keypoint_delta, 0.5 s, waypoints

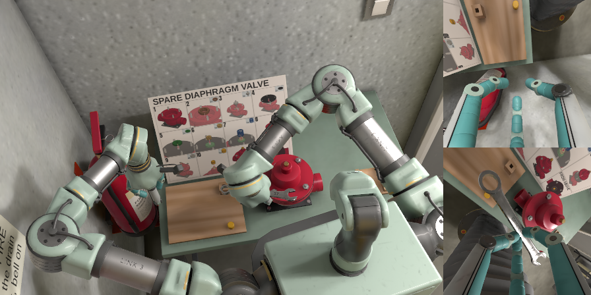R -8 1084 587, 11 94 32, 91 -23 35, 3, tips 0 -4 145, 16 10 147, -5 3 146. L -290 1058 595, -1 100 0, 49 0 -87, 34, tips 0 25 147, 22 -12 146, -21 -12 147. Camera 1307, -8 82 57, 100 10 0

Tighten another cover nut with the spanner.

R480540491437509457456492541t500527479i462478466m536480463 L500500499501501497497500505t500500500i500500500m500500500
